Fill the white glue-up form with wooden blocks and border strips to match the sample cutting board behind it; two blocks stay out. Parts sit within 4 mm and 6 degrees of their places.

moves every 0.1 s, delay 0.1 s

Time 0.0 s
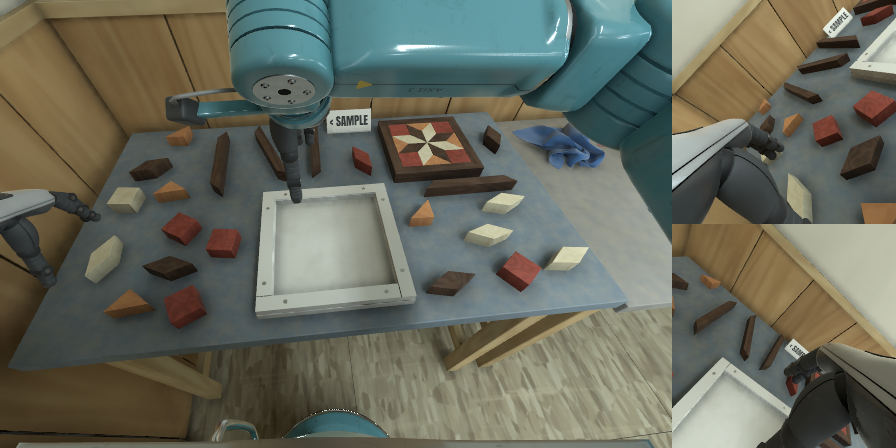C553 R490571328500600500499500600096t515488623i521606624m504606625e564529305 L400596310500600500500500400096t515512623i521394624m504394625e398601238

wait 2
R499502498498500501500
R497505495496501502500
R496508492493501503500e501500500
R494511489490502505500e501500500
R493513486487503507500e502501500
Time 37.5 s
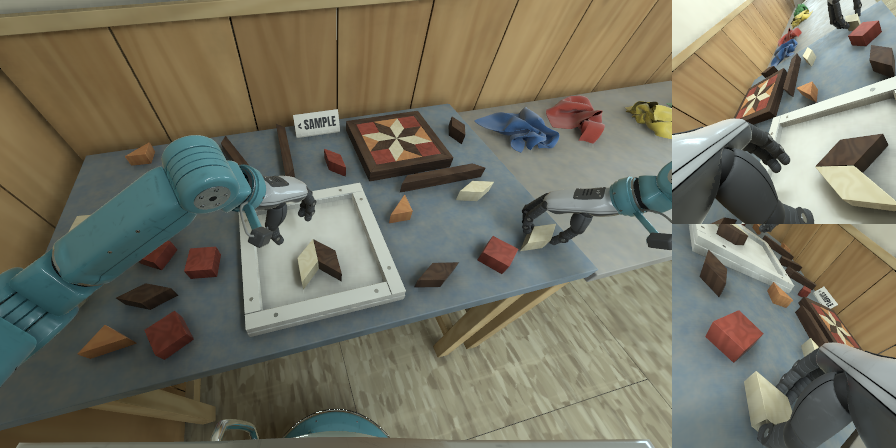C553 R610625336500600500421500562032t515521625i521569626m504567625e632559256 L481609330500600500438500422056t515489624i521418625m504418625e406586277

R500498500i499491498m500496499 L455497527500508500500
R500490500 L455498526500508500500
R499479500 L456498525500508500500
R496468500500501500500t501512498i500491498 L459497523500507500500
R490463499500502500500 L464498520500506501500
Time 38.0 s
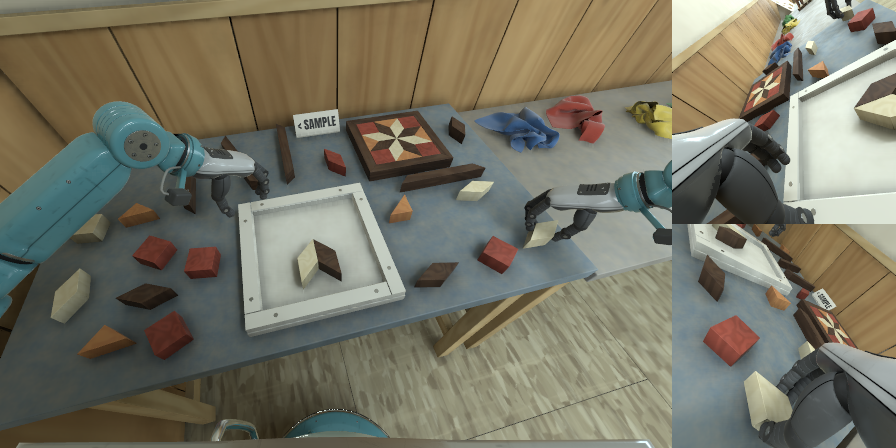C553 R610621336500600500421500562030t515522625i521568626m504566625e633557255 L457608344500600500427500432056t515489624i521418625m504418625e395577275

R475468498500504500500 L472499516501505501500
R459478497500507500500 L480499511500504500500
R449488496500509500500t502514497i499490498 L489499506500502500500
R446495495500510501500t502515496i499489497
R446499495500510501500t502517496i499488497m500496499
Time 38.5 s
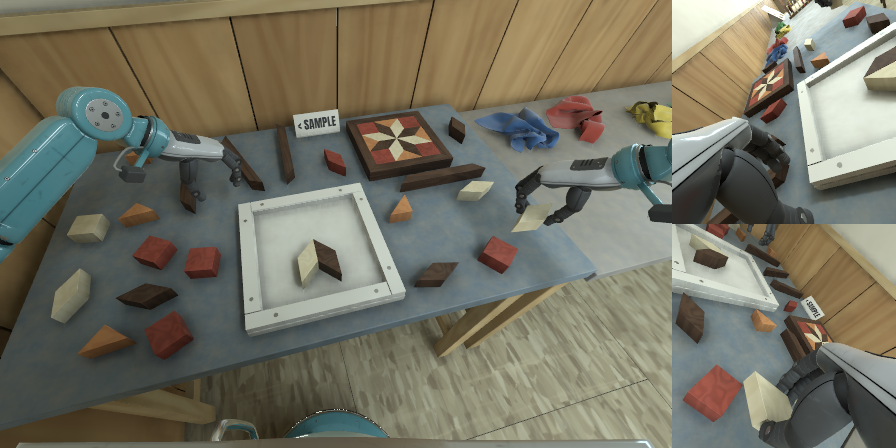C553 R594607335501600500428500569030t515522625i521568626m504566625e634552253 L444607352500600500421500438056t515489624i521418625m504418625e394574276

R446500495500510501500e493506515
R445500496500509501500e490508521
R446499496500509501500
R446500495499510500500
R446500495499510500500
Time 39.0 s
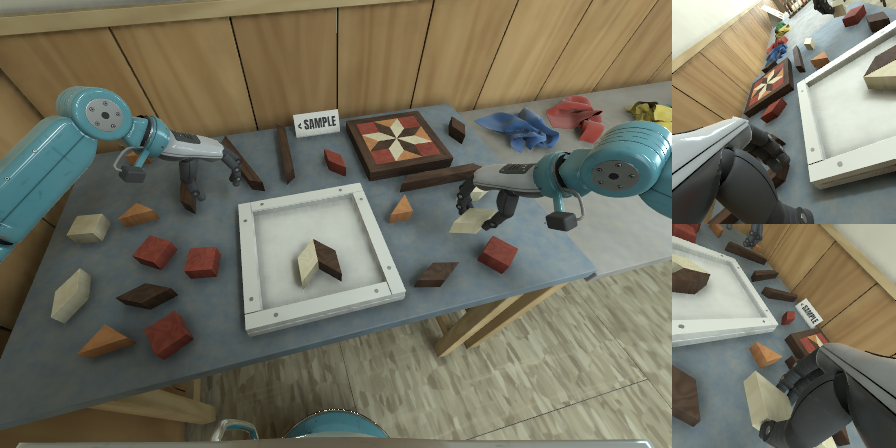C553 R565606333500600500441500581029t515523624i521569626m504566625e630556261 L444607352500600500421500438056t515489624i521418625m504418625e394574276

R446500495500510501500
R446499496501510501500
R446500496500510500500
R446500495500509500500
R447500495500509500500e453514532
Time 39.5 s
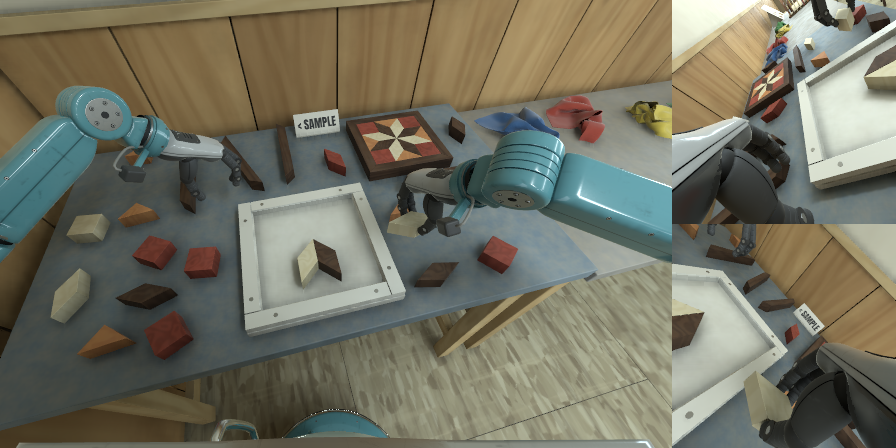C553 R536606330500600500457500590029t515523624i521569626m504566625e614567279 L444607352500600500421500438056t515489624i521418625m504418625e394574276

R447500495500509500500e449511529
R451502496500509500500e450510524
R457505496500508500500
R469507497500506500500
R479508498
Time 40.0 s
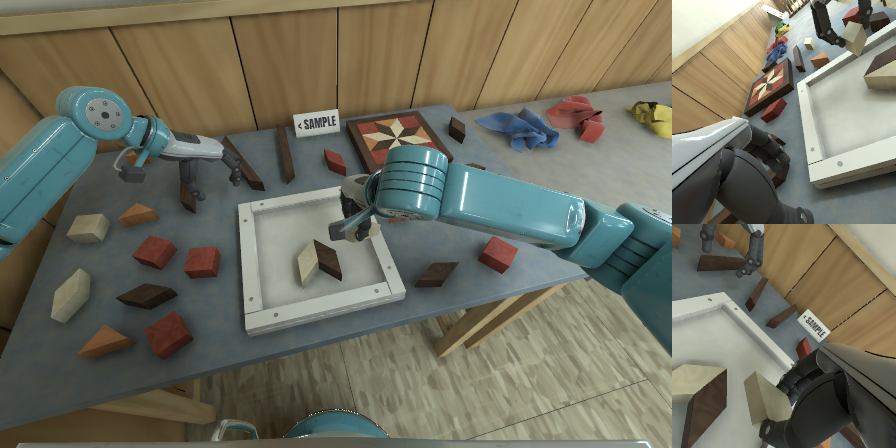C553 R510607328500600500472500596029t515523624i521569626m504566625e588574293 L444607351500600500421500438056t515489624i521418625m504418625e394574276

R490506499501501500500
hold
hold
hold
R501502501500506500500
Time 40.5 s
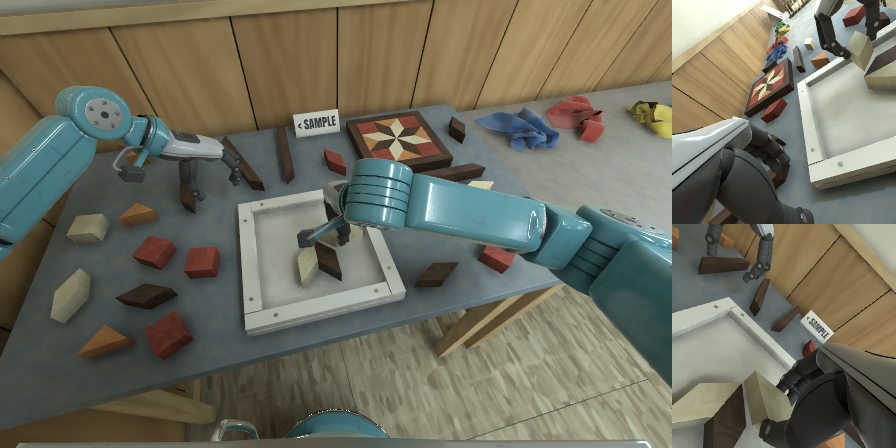C553 R504610327500600500475500597029t515523624i521569626m504566625e582576294 L444607352500600500421500438056t515489624i521418625m504418625e394574276

R502505502499510500500
R502509502499508500500
R501513501500503500500
R500515500
R500515500
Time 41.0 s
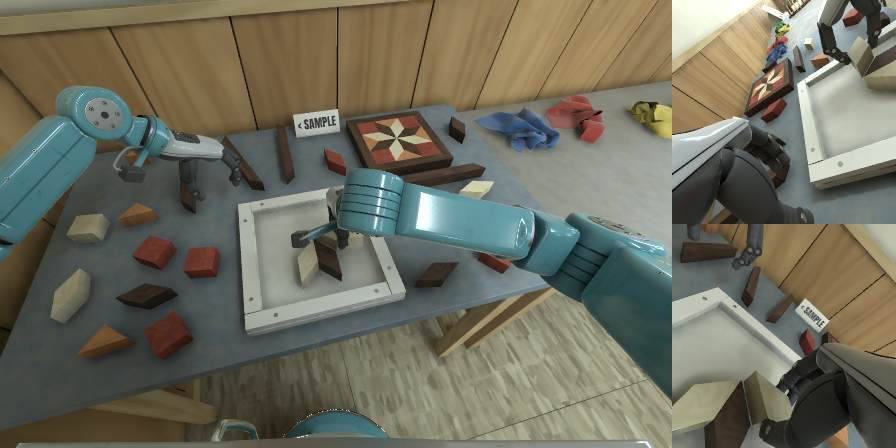C553 R505614328500600500485500599029t515523624i521569626m504566625e580578293 L444607352500600500421500438056t515489624i521418625m504418625e394574276

R500513500
R500510499
R499506499
R498504499
hold
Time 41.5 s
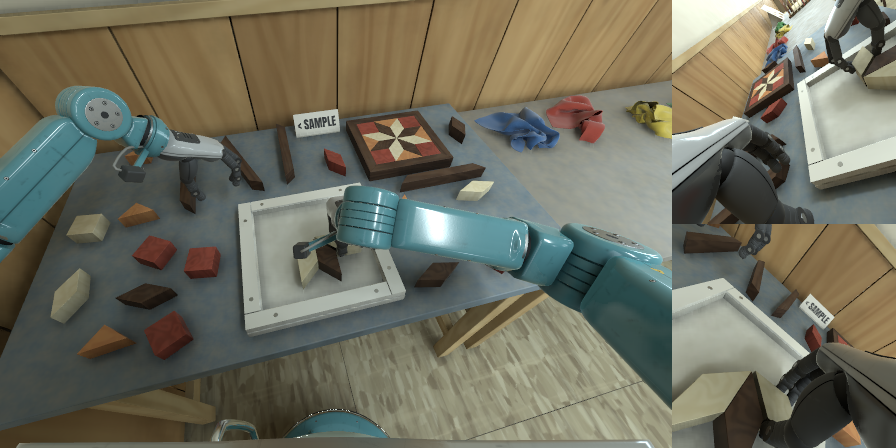C553 R505619328500600500485500599029t515523624i521569626m504566625e581581291 L444607352500600500421500438056t515489624i521418625m504418625e394574276

R499502499
hold
R499501500
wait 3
Rt501508499i499493499m500499500
Rt500499500i500499500m500499500
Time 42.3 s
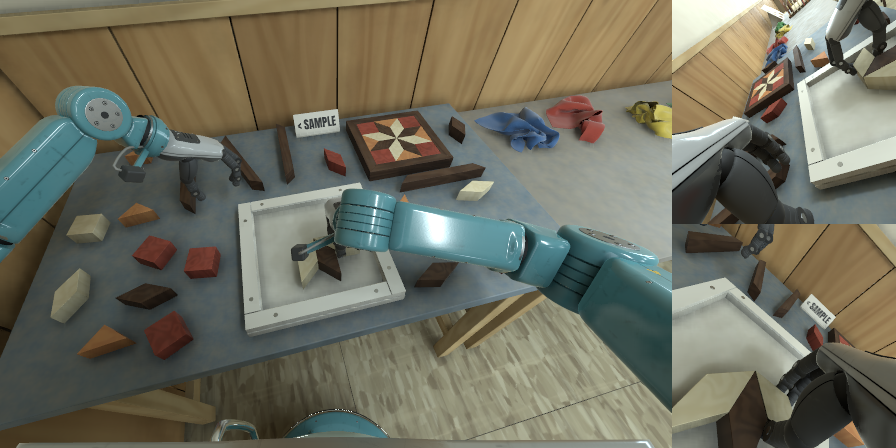C553 R504620328500600500485500599029t515523624i521569626m504566625e580581291 L444607352500600500421500438056t515489624i521418625m504418625e394574276

Ri500501500m500501500
Rt500499500i500502500m500502500
Rt500499500i500502500m500503500
Rt500498500i500503500m500503500
Rt500497500m500503500
hold
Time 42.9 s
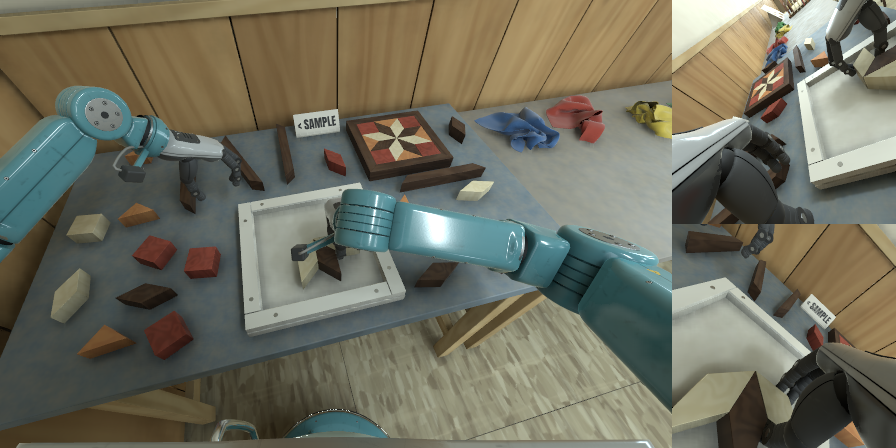C553 R504620328500600500485500599035t515520625i521571626m503569625e580581291 L444607352500600500421500438056t515489624i521418625m504418625e394574276

Rm500501500
Rt501500500
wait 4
R500497500
R500492500e501493504
R500488500
R500487500
